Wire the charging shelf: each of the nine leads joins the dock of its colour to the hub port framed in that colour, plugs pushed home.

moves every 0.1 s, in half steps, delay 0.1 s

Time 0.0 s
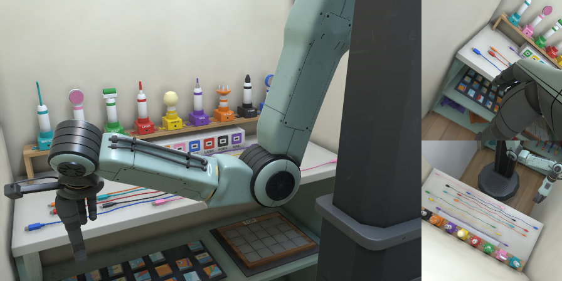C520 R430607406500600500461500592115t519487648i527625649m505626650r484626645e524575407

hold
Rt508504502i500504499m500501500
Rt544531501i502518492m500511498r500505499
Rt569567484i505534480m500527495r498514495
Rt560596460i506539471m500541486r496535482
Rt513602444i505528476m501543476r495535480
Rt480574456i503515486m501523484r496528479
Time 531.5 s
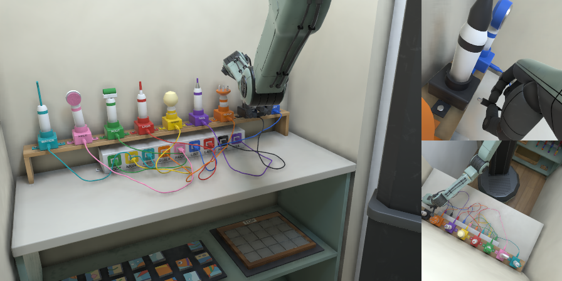C520 R542604591494599514591500541000t522545628i528568631m508555574r486552566e531549481

Rm500499501r500500501
hold
hold
hold
hold
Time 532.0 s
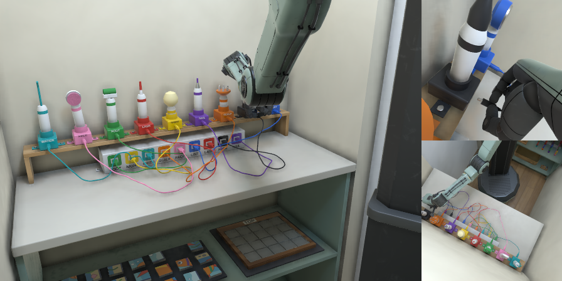C520 R542604591494599514591500541000t522545628i525568631m508554575r486552567e531549481

hold
R496502505498504501500
R494504512497508500500
R496502511499506498500
R496500505
R497498502
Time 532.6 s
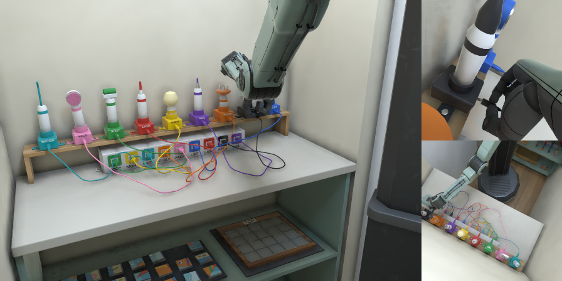C520 R541605593495599513593500538000t522545628i525568631m508554575r486552567e530546485

R496498505
R496500508
R496500508
Rt502513493i502487492m500500501r500499500
R496498505t503516491i503485490
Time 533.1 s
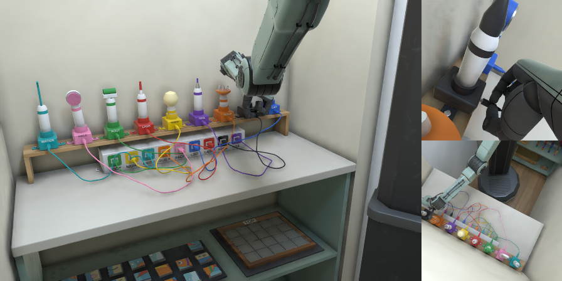C520 R540605594495599513593500537000t522545628i525568631m508554575r486552567e529544486

Rt504518490i504482489
Rt504520488i504480487
R496500505t505524485i505477484
R495500509501504502500
R491498512501508502500t505524485i505476483
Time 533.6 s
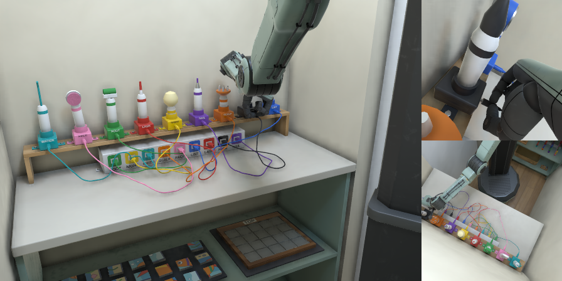C520 R540605594495599513593500537000t521545628i525568631m508554576r486552567e529544486

R490498513500508500500
R489498516500508500500
R490498520
R491498522
R491498522
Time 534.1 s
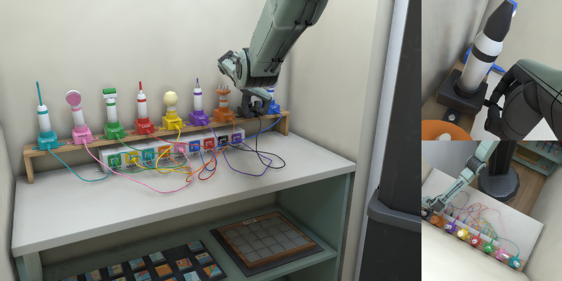C520 R539604595495599513595500531000t519546628i524568631m508554576r486552567e528539490

R490498520
hold
hold
hold
R495498509t505518489i504481488
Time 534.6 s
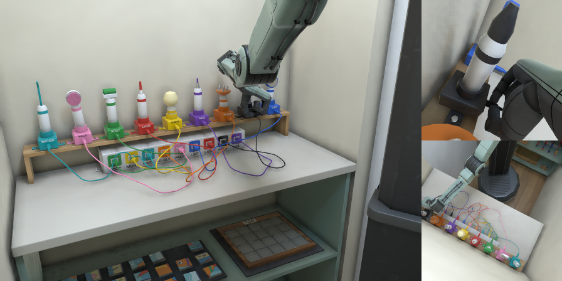C520 R539605596495599513595500531000t519546628i524568631m508554576r486552567e527537491

R497498502t502507497i501493497
R498498501t500499500i500500501
Ri500501500
Rt500499500
Rt500499500i500501499
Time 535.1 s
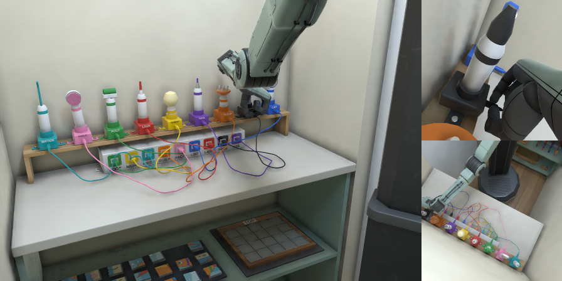C520 R539604596495599514595500531000t519545628i524570632m508554576r486552567e528539490

Rt500496500i499502499
Rt501493500i499506499m500499504r500499504
Rt502494500i499506499m500498508r500499506
Rt503496501i500503500m500498509r500499506
Rm500500507r500499507
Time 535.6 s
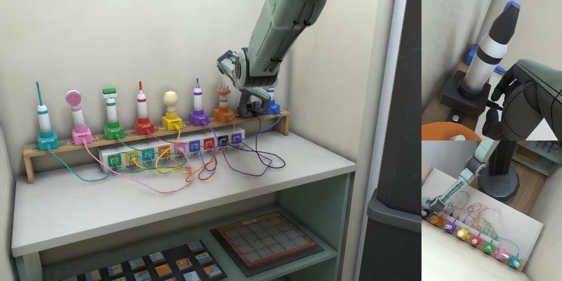C520 R539604596495599514595500531006t520539628i524575630m508553580r487551571e528539490

Rm500500506r500499506
R504500492i500499500r500499505
R508500484
R510500477r500499501
R511498474
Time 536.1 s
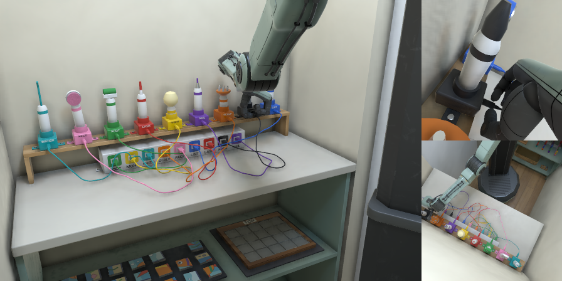C520 R540604594495599514595500531007t522537629i524575631m508552589r487549579e528541488

R512500473
R510502477
R506502488
R502500496
hold
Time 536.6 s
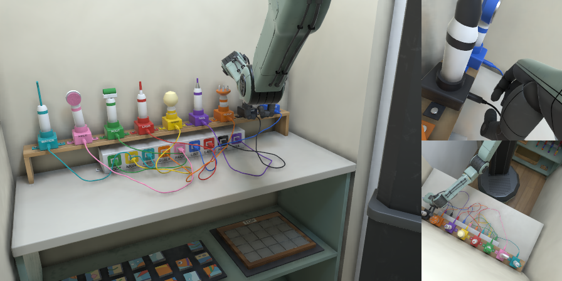C520 R542604589495599514595500531007t522537629i524575631m508552589r487548579e530548482

hold
R499500508506494501500
R497504515510488503500
R497506515510486503500
R497504515510486503500
R499504508
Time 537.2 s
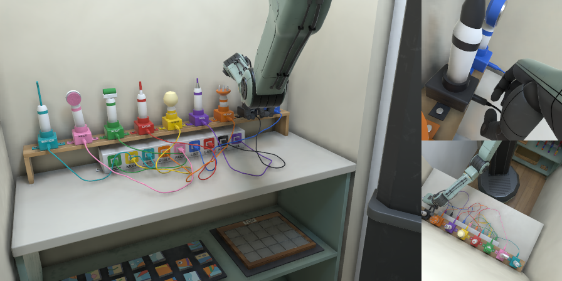C520 R542605591493598518592500538007t522537629i524575631m508552589r487548579e531550480

hold
hold
R500498500t500501500i500498500
Rt500504500i500495500
hold
R500500500t501504500i501495500
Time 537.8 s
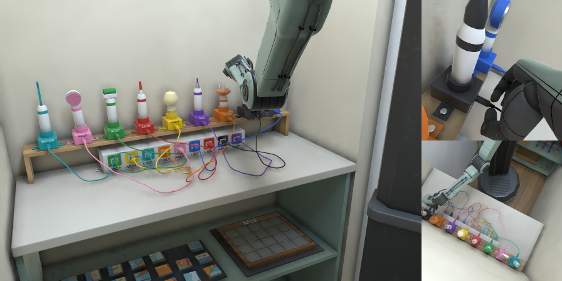C520 R541605593491598520591500541003t522539629i524572631m508552589r487548579e532551479

Ri501495500
Rt500503500i500495500
Rt500499500i500495500
Rt500501499i500498499
Rt501509495i502492495m500500498r500500498
Rt501512493i502490493m500500496r500500496
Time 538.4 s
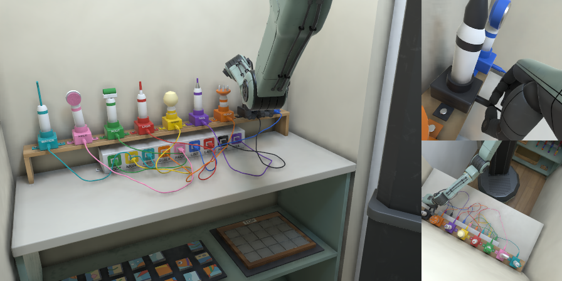C520 R541605593491597520591499541000t522542629i525565631m508552589r487548579e532551479

Rt501512494i502490494
R497496502m500500496r500500496
R495494506m500500496r500500497
R493494508t502512494i502489494m500500496r500500497
R492494509t503515493i503486492m500500496r500501497
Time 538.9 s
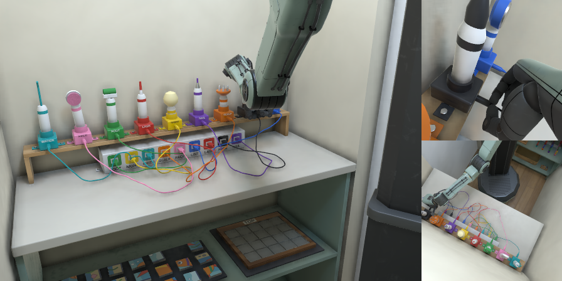C520 R541606593491598520591500541000t522545628i525564630m508552583r487548574e531551480

R493494513t503517491i503484490m500500496r500501497
R494494515t504520489i504482488m500500496r500501497
R492496516i504481488m500501497r500501497
Rt503517490i503484490r500502498
Rt503514492i503486492m500501501r500501500
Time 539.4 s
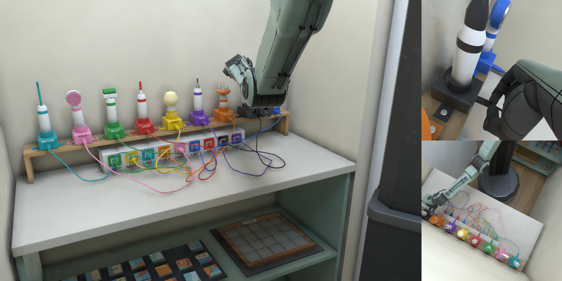C520 R541605593491598520591500541000t521546628i525564630m508552577r487550570e531550480

Rt503512494i502489494m500500502r500500502
Rt503509496i502491496m500500503r500499503
Rt502506497i501494497m500500504r500499503
R490496513t502505498i501495498r500499503
R492498509t502503498i500498498m500499504r500499503
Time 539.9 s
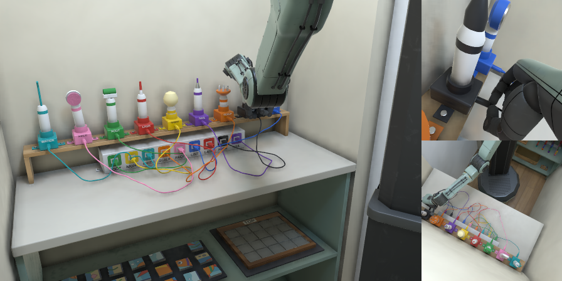C520 R541605593491598520591500540000t521545628i525564631m508553580r487550571e531550480

R494498502t502502499i500500499m500498505r500499505
R496498501t501497500i499506500m500499505r500499506
Rt501492501i499509500m500499504r500500505
Rt501491501i499510500m499500503r500500503
Rt500495501i499506500m499501502
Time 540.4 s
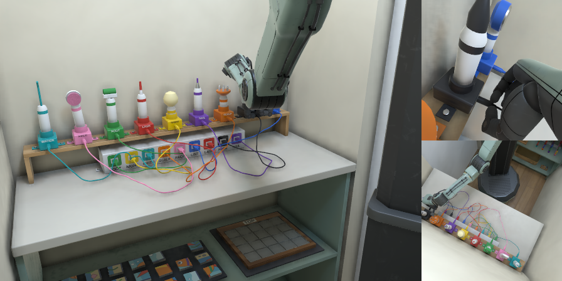C520 R540605593491597521591500541003t522540629i524573631m508551587r487549579e531551480

Rt500499500i500501500m500501502
R500500497
R504498489
R508496481
R510498480
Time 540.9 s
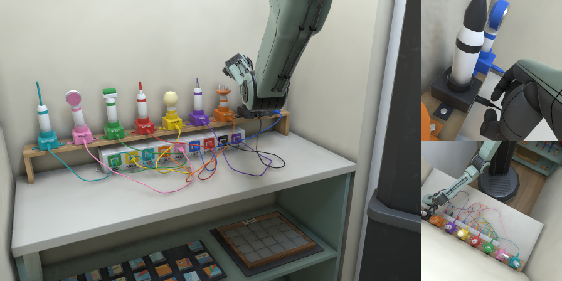C520 R541604592491597520591499541007t522537629i524576631m508552589r487548580e531551479

R508500484
hold
hold
hold
hold
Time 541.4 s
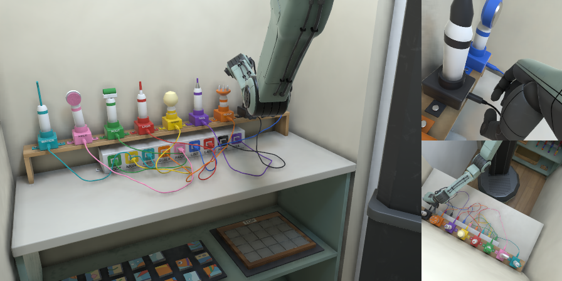C520 R543604589491597520591500541007t522537629i524576631m508552589r487548580e532554476

R502484493
R503466488500498500500
R500452477494490502500
R494446469490480503500
R488452461485466504500
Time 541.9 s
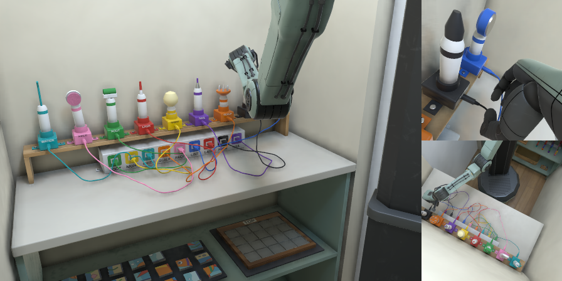C520 R543596585489598518589501546007t522537629i524576631m508552590r487548580e533556474

R480466455481454505500
R477474457482448503500
R477480460485446504500t500498500i500501500
R477484460488444504500t500495500i499505500
R477488460490444503500t500492500i499508500
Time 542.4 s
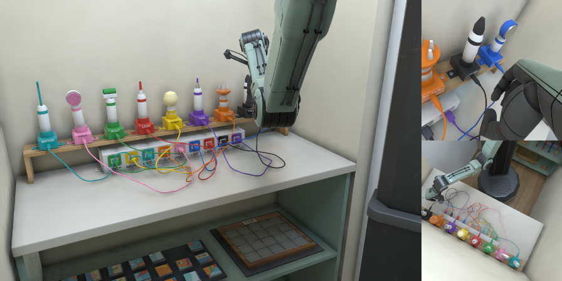C520 R537588574484599499564511576008t522537629i524576631m508552590r487548580e537560469

R478490461493446500500t500490500i499510500
R476490463496444501500t499489502i498510501
R476492463498444501500t497489506i498510506
R478492464502446499500t498493505i498507506
R478492464504446499500
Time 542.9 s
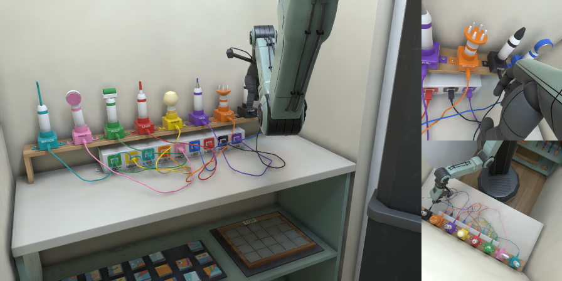C520 R531585562489598486511515598032t521521633i521592635m508552590r487548580e540563464

R478494464506446501500t500499502
R479494466506446501500
R480494465507446500500t499500501
R480494465510448500500t500499500
R480494467513450500500t501500500
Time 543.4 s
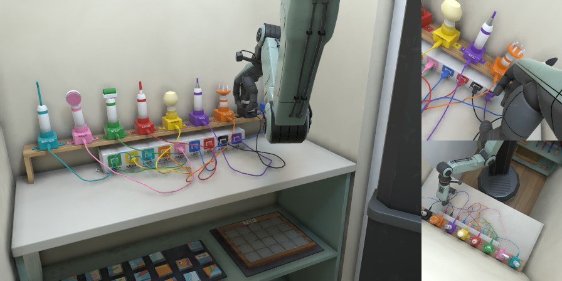C520 R525583552498599490460509591035t520519636i520594637m508552590r487548580e541566458

R482494471513458500500t501500500
R488496474510466500500
R491496482507474500500
R493498488506482501500
R495500494503490500500
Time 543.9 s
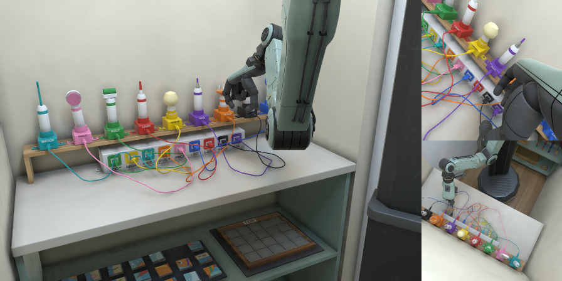C520 R522582546500600499433501574035t521519636i520594637m508552590r487548580e542568454

hold
hold
hold
hold
hold
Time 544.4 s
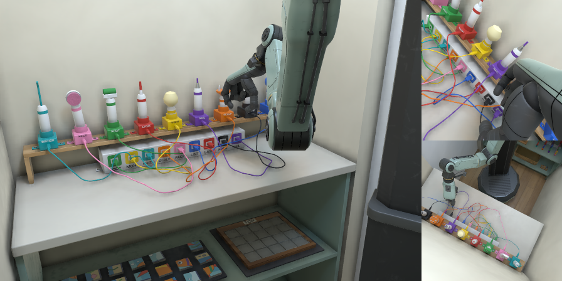C520 R521582545500600501430500571035t521519636i520594637m508552590r487548580e543568453

hold
hold
hold
hold
hold
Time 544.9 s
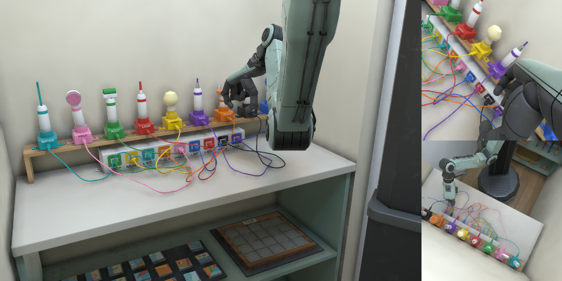C520 R521582545500600501430500571035t521519636i520594637m508552590r487548580e543568453

done
